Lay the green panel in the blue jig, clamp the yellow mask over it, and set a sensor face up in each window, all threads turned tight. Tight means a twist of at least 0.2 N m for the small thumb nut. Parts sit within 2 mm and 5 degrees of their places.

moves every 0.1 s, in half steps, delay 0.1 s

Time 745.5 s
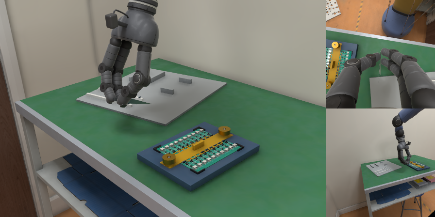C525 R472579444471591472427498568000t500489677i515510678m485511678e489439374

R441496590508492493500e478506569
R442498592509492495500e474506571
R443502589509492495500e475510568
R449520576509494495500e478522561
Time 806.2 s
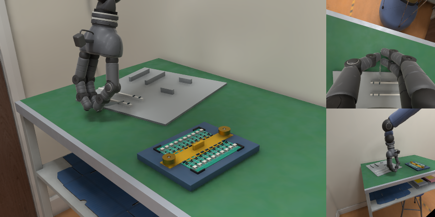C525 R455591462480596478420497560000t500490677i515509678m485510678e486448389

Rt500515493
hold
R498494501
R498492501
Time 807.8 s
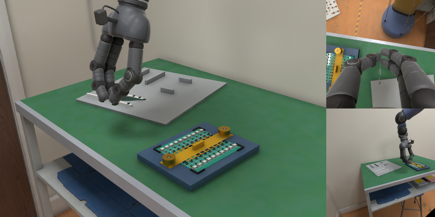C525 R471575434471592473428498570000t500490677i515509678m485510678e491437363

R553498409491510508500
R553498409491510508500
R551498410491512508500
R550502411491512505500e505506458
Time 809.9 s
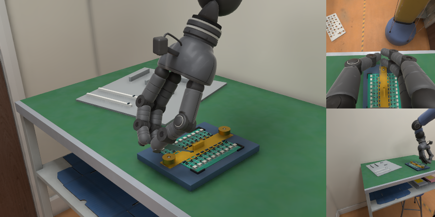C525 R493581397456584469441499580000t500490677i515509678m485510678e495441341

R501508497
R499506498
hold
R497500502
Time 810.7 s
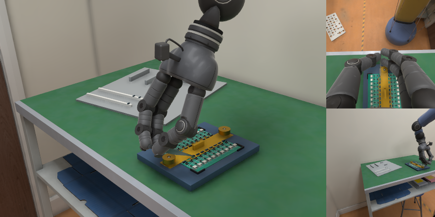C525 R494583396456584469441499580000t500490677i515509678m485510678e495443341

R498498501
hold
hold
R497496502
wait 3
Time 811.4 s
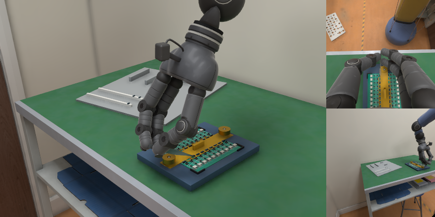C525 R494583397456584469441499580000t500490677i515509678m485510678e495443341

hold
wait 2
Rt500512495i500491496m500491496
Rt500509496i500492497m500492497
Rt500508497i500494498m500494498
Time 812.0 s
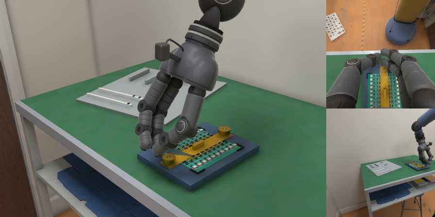C525 R494583397456584469441499580000t500490677i515509678m485510678e495443341

Rt500507497
Rt500506498i500495498m500495498
Rt500505498
Rm500496498
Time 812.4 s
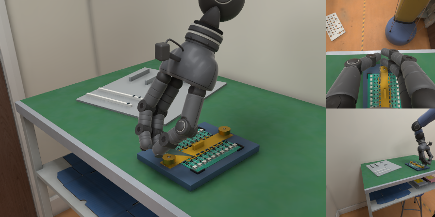C525 R494583397456584469441499580000t500490677i515510678m485510678e495443341

Ri500496498
Rt500505498
hold
hold
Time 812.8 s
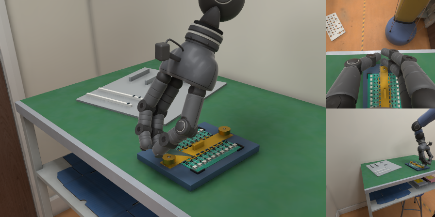C525 R494583397456584469441499580000t500490677i515510678m485511678e495443341

R497496499t500504498
R497492499
R498488501i500496499
R498486501m500496499
R498484501
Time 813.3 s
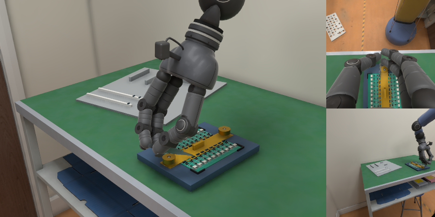C525 R494582397456584469441499580000t500489677i515510678m485511678e495442341

R495482503
R487480521501498497500
R477482544502496496500e497492530
R465488571504492495500e496492544
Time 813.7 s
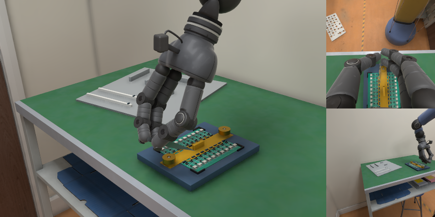C525 R493579398456584469440499580000t500489677i515510678m485511678e495441341

R456494588508490493500e496500553
R452496595507490492500e496506560
R453496597508490490500e494506561
R453498597509490492500e492504565
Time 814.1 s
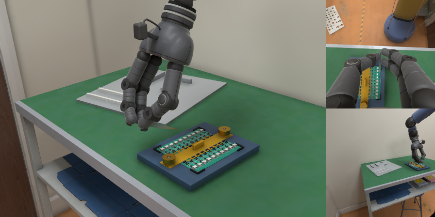C525 R485578415462588470435499576000t500489677i515510678m485511678e493439352

R453498597509488492500
R453496597509488492500
R453496597509490492500
R451496598509490492500e483506570
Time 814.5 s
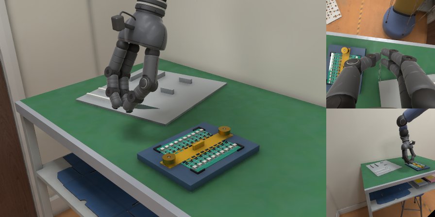C525 R475578438471592472428498570000t500489677i515510678m485511678e490440369

R453498597509490492500e479504575
R453498597510490494500e478506573
R453502594510490494500e477508571
R460520582510490494500
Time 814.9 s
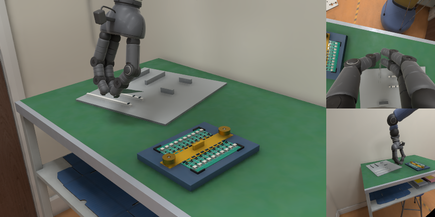C525 R467578456476594475424498565000t500489677i515510678m485511678e487440381

R467540563509490495500
R480552537
R492546514503498498500
R498526501
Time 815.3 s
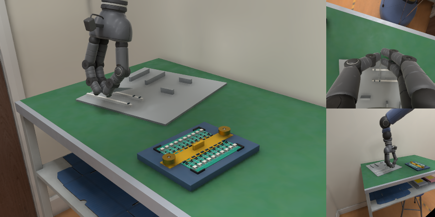C525 R460586470481596479420497560000t500489677i515510678m485511678e484445393

R496508498
hold
hold
hold
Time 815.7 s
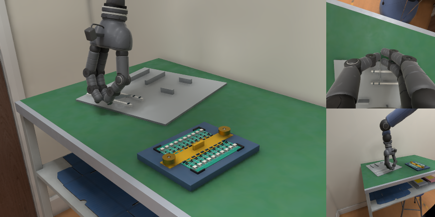C525 R460589470481596480420497559000t500489677i515510678m485511678e484448393

hold
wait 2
R500500504
R504502507
R501504506
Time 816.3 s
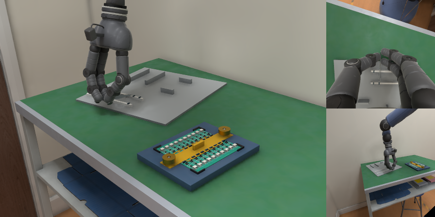C525 R460590470481596480420497559000t500489677i515510678m485511678e484448393

R500502504
R499504503
R500504500
hold
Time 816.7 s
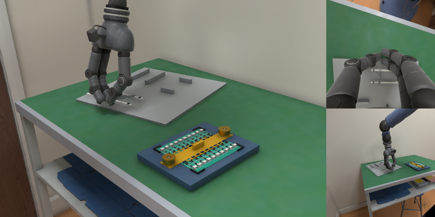C525 R461591471481596480420497559000t500489677i515510678m485511678e484449395

R498500501
hold
hold
hold
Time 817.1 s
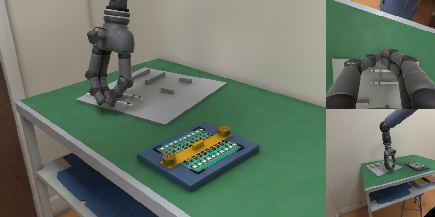C525 R461591471481596480420497559000t500489677i515510679m485511678e484449395

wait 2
Rt500508497i500493497m500494497
Rt500513494i500489495m500490495
Rt500516493i500487494m500488494
hold
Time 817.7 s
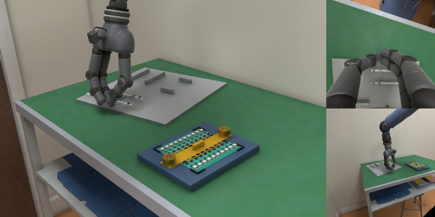C525 R461591471481596480420497559000t500490677i515509678m485510677e484449395

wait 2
R497496499
R497494499
R498492501
R497486502
R497468499
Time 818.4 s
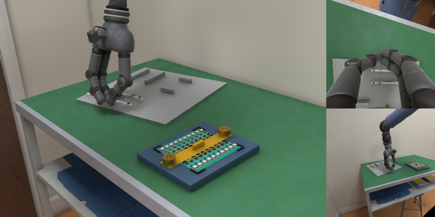C525 R461591471481596480420497559000t500490677i515509678m485510677e484449394

R499446494e497464488
R508434474498504501500e502456471
R517436450495506503500e509460456
R530458425492508507500e518476439
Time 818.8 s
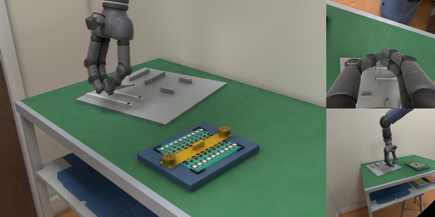C525 R462580467481596479421497561000t500490677i515509678m485510677e485440387

R534482408491510508500
R538498403491510508500
R536498403489510509500
R536498403489510509500e518502439
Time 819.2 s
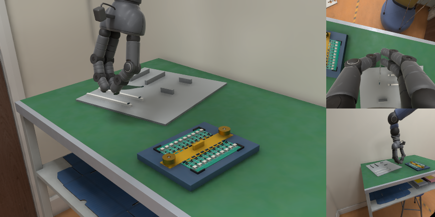C525 R469577451475594476424497565000t500490677i515509678m485510677e488438375

R536496403490510506500e515500438
R536496403490508506500e513500439
R536498403491508508500e511502440
R538498403491510508500e510502441
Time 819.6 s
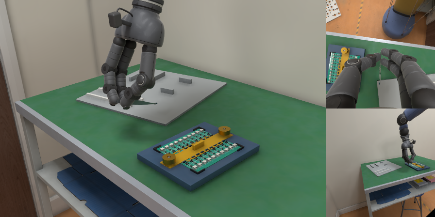C525 R477577430469591472429497571000t500490677i515509678m485510677e492438361

R538498403491510508500e509504444
R534502408491508508500e507506452
R530510420492508507500e506510462
R520522447494506506500
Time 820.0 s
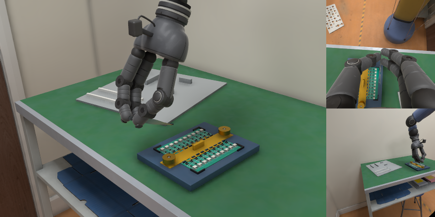C525 R485577410461587470434497575000t500490677i515509678m485510677e494438347

R511528471
R501522490
R499506498499500498500
hold
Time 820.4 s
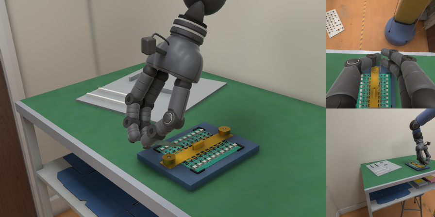C525 R488582402457585469437497577000t500490677i515509678m485510677e495442344

hold
hold
hold
hold
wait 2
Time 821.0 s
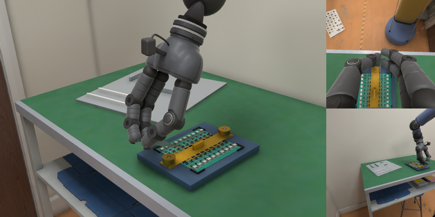C525 R488582402458585468437497577000t500490677i515509678m485510677e495442344

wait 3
R496502500
R496506500
R497508499
R497506499
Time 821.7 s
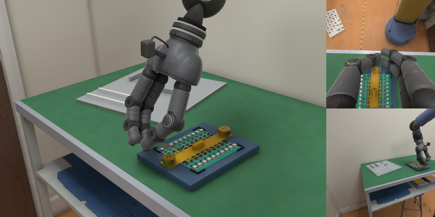C525 R488584402458585468437497577000t500490677i515509678m485510677e495443344

hold
hold
R499496503
hold
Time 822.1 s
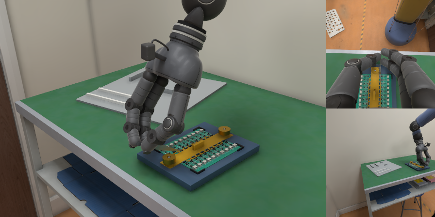C525 R488584402458585468437497577000t500490677i515509678m485510677e495443344

hold
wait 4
Ri500486494m500489496
hold
hold
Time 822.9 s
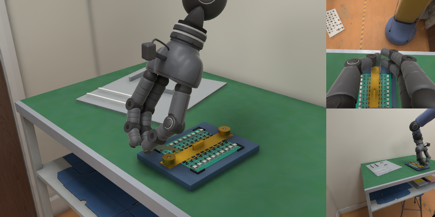C525 R488584402458585469437497577000t500490677i515509678m485510678e495443344

hold
Rt500513494i500488495m500490496
Rt500510496i500490496m500493497
Rt500508496i500492496m500494497
Rt500507497i500493497m500495498
Rt500506497m500496498
Rt500506498i500494498m500496499
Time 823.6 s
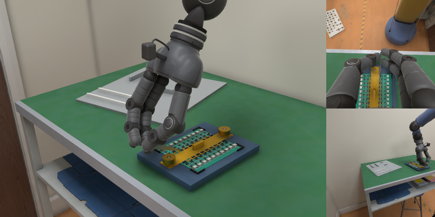C525 R488584402458585469437497577000t500490677i515509678m485510678e495443344

Rt500505498i500495498m500497499
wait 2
R498496501t500505498
R498494501i500495498m500497499
R497490502
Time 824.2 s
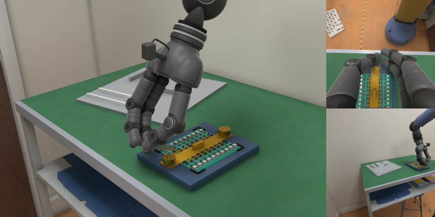C525 R489584402458585469437497577000t500489677i515510678m485511678e495443344

R496486500t500504499
R497482499
R495482503
R485482522501498497500i500496498
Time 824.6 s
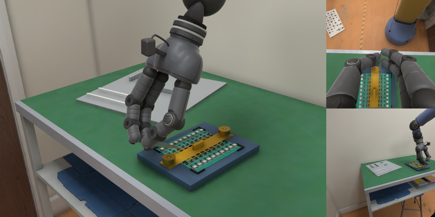C525 R488582402458585469437497577000t500489677i515509678m485511678e495442344

R472482547504496495500
R457486574505492493500e496494544
R448492589508490490500e493496560
R442496599510488489500e492500565
